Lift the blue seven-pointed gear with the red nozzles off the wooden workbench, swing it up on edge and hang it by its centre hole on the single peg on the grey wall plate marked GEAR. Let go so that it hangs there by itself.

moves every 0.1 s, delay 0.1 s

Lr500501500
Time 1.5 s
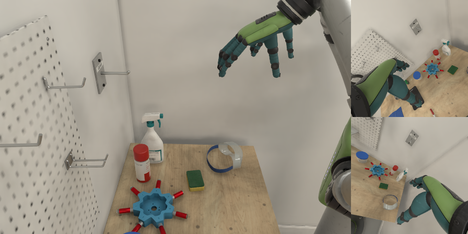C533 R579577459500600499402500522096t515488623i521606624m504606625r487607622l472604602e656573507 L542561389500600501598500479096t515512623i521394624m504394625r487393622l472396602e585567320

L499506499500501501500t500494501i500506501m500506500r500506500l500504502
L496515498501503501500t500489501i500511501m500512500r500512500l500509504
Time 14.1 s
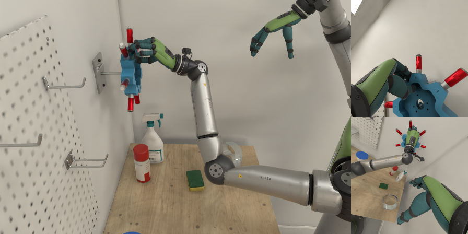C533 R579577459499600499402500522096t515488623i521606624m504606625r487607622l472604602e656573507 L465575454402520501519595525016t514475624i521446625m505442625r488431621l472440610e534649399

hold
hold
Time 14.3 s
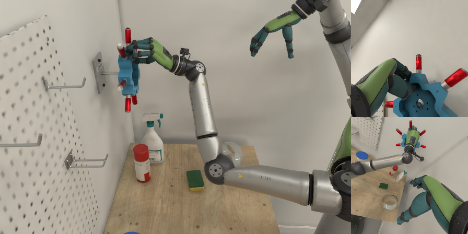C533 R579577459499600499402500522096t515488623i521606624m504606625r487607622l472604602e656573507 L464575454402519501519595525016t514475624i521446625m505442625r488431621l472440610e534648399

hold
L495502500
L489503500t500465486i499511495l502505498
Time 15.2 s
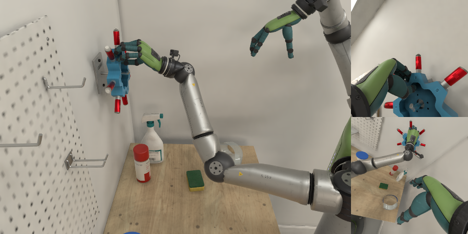C533 R579577459499600499402500522096t515488623i521606624m504606625r487607622l472604602e656573507 L453577455402519501519595525016t515474624i521445625m505442625r488431621l473440609e533646399

L487501501
L493503501
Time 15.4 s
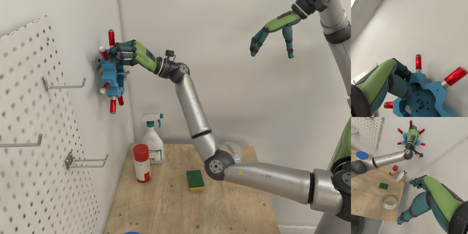C533 R579577459499600499402500522096t515488623i521606624m504606625r487607622l472604602e656573507 L449577455402519500519595525016t515474624i521445625m505442625r488431622l473440609e533644400

L497502500
hold
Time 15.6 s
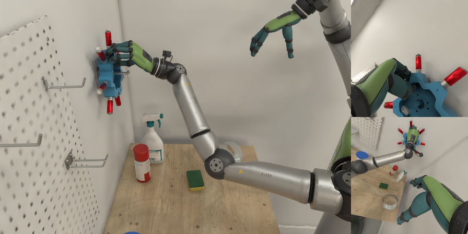C533 R579577459499600499402500522096t515488623i521606624m504606625r487607622l472604602e656573507 L447578455402519501519595525016t515474624i521445625m505442625r488431622l473440609e534644400

hold
hold
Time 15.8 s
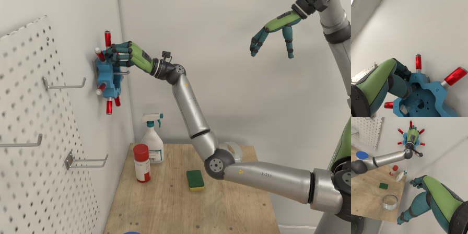C533 R579577459499600499402500522096t515488623i521606624m504606625r487607622l472604602e656573507 L447578455402519501519595525016t515474624i521445625m505442625r488431622l473440609e533644400

hold
L500500500t499474492i500509497m500504499r500504499l501502499
Lt499491498i500503499m500501499r500501500l500501500
Lt500501500i500499500m500499500r500499500l500499500
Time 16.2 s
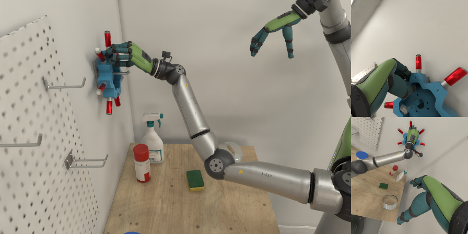C533 R579577459499600499402500522096t515488623i521606624m504606625r487607622l472604602e656573507 L447578455402519501519595525016t515474624i521445625m505442625r488431622l473440609e533644400

L501499500t500501500m500498500r500498500
L501499500t500501499i500497500m500497500r500497500l500498500
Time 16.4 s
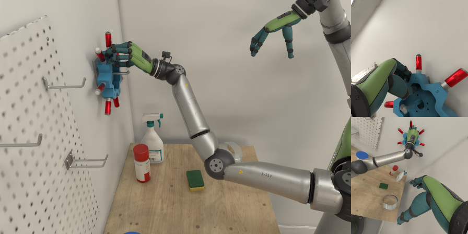C533 R579577459499600499402500522096t515488623i521606624m504606625r487607622l472604602e656573507 L447578455402519501519595525019t515477625i521445625m505442625r488431622l472439609e533644400

L500500500500500499500t500500499i500497500m500497500r500497500l500497500
L500500500t500502499i500492500m500493500r500494500l500493500
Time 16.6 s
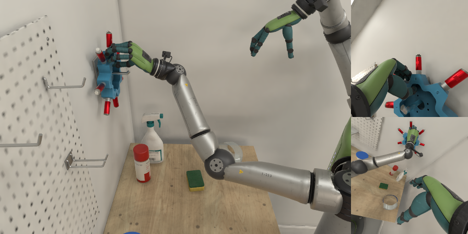C533 R579577459499600499402500522096t515488623i521606624m504606625r487607622l472604602e656573507 L447578455402519501519595525022t515479624i521443625m505440625r488429622l472438609e533644400

Lt500506500i500485500m500488500r500490500l500488500
Lt500510500i500482500m500486500r500488500l500486500
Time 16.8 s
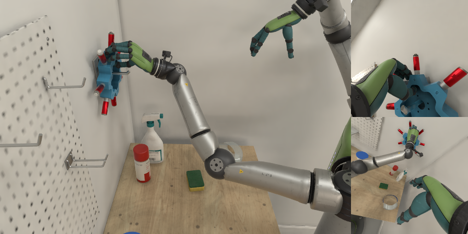C533 R579577459499600499402500522096t515488623i521606624m504606625r487607622l472604602e656573507 L447578455402520501519595525028t515480624i521439625m505436625r488426622l472434609e534643400

Lt500506500i500487500r500493500l500489500
Lt500501500m499495500r500498500
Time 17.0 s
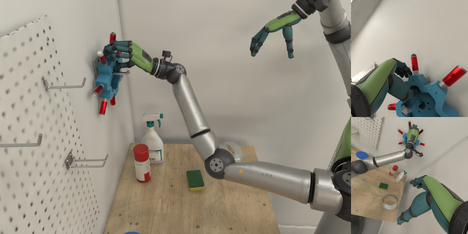C533 R579577459499600499402500522096t515488623i521606624m504606625r487607622l472604602e656573507 L447578455402520501519595525044t515486624i521427625m505426625r488418622l472424609e534643400

Lt500496500r500502500
L501501500r500504500
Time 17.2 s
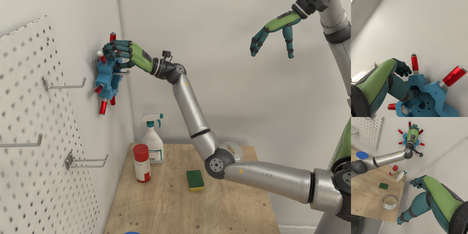C533 R579577459499600499402500522096t515488623i521606624m504606625r487607622l472604602e656573507 L447578455402520501520595525048t515486624i521424625m504424625r488417622l472421609e534643400

L505501500r500505500
L509500499r500504500
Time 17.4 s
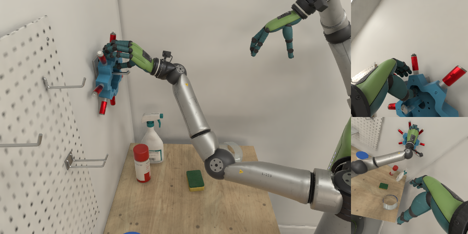C533 R579577459499600499402500522096t515488623i521606624m504606625r487607622l472604602e656573507 L448578455402520501520595525045t515483624i521423625m504424625r488419622l472421609e534644400

L512499499e498504496
L515499499e498504496
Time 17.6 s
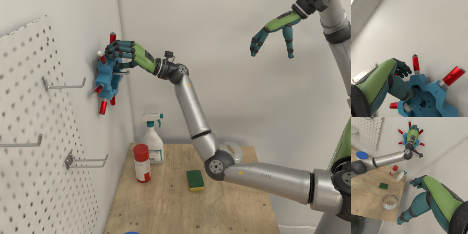C533 R579577459499600499402500522096t515488623i521606624m504606625r487607622l472604602e656573507 L450578455402520501520595525045t515483624i521423625m504424625r488422622l472421609e534645400

L522498499
L529497498t500503500i500497500m500497500r500497500l500497500
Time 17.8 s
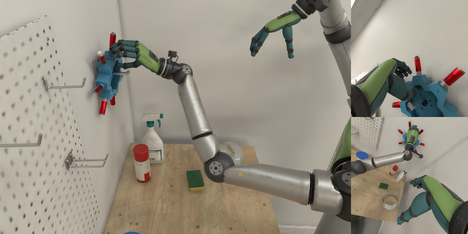C533 R579577459499600499402500522096t515488623i521606624m504606625r487607622l472604602e656573507 L454578455402520501520595525045t515483624i521423625m504424625r488422622l472421609e533646399

L538496497t500509500i500491500m500491500r500492500l500491500
L544495496
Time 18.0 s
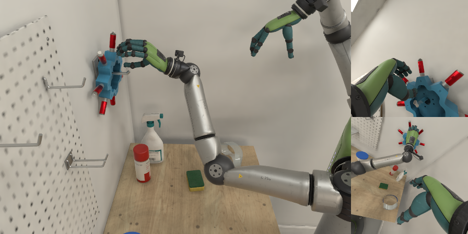C533 R579577459499600499402500522096t515488623i521606624m504606625r487607622l472604602e656573507 L461577454402520501520595525048t515484624i521422625m504422625r488421622l472419609e533648398

L543495497
L541495497r500498500e502504502
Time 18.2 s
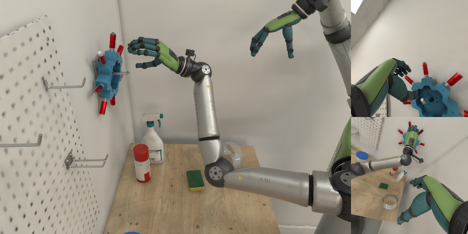C533 R579577459499600499402500522096t515488623i521606624m504606625r487607622l472604602e656573507 L471576453402520501520595525060t515491624i521415625m504416625r488415622l472412609e534651398

L533496498
L524497498
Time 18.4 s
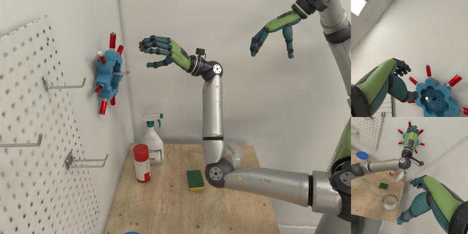C533 R579577459499600499402500522096t515488623i521606624m504606625r487607622l472604602e656573507 L479575453402520501520595525062t515492624i521415625m504415625r488414622l472412609e534652399

L513498499
L504499500
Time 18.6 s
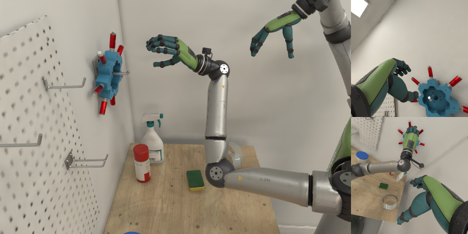C533 R579577459499600499402500522096t515488623i521606624m504606625r487607622l472604602e656573507 L484574452402520501520595525062t515492624i521415625m504415625r488414622l472412609e534652399

hold
hold
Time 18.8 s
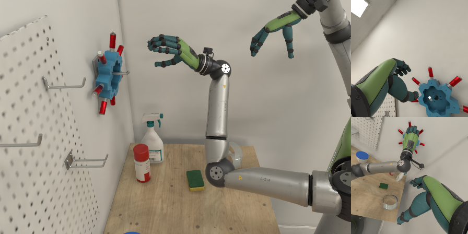C533 R579577459499600499402500522096t515488623i521606624m504606625r487607622l472604602e656573507 L484574452402520501520595525062t515492624i521415625m504415625r488414622l472412609e535652400

L500500500
hold
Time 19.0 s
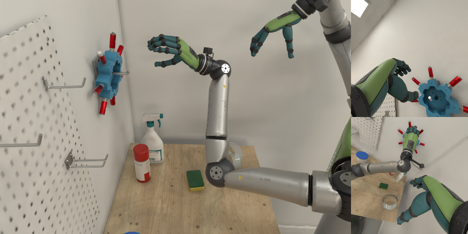C533 R579577459499600499402500522096t515488623i521606624m504606625r487607622l472604602e656573507 L484574453402520501520595525062t515492624i521415625m504415625r488414622l472412609e535652400

hold
hold
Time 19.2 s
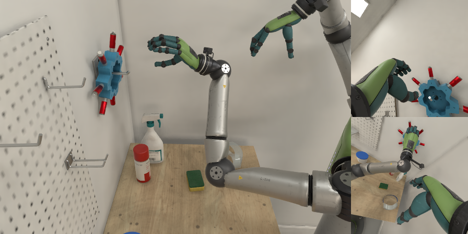C533 R579577459499600499402500522096t515488623i521606624m504606625r487607622l472604602e656573507 L484574452402520501520595525062t515492624i521415625m504415625r488414622l472412609e535652400

hold
hold
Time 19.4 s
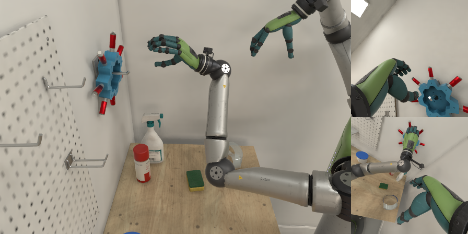C533 R579577459499600499402500522096t515488623i521606624m504606625r487607622l472604602e656573507 L484574453402520501520595525062t515492624i521415625m504415625r488414622l472412609e535652400

done
